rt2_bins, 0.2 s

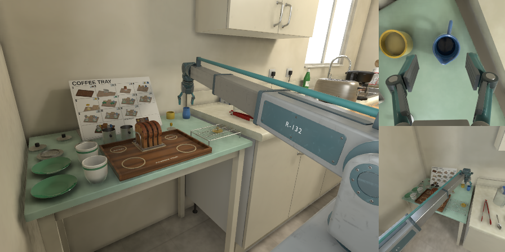R 1084 -303 108, 36 -16 -92, -42 -91 -1, 66. Base. Camera 20 427 398, 77 -55 -33, -58 -82 1

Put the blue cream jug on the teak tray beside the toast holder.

0 130 124 126 128 130 127 80 128 128 128
